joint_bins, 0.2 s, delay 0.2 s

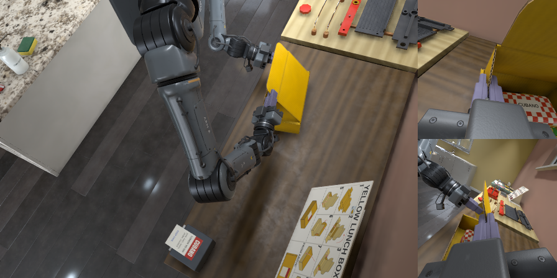R joints 16 49 -88 90 17 43 -7, 269 -66 1030, 25 97 0, 78 -20 59, 2. L joints 9 32 -101 76 73 -9 48, 332 150 938, 93 -24 -27, -25 -97 1, 6. Torso joints 694. Base. Camera 230 -734 2015, -17 45 -88, 98 3 -17

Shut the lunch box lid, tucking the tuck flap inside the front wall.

128 128 128 128 128 128 128 1 127 128 128 129 129 128 127 82 128 128 128 128
